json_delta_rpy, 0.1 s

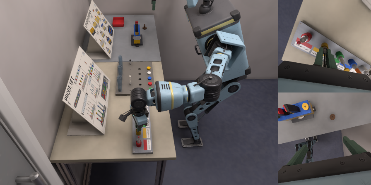R 380 -441 218, 0 0 -100, 0 -100 0, 110. L 510 592 51, 1 0 -100, 34 -94 0, 11. Base. Camera 516 1237 935, -1 -71 -70, -100 2 0

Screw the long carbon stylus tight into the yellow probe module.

{"left": {"grip": 0.06}}
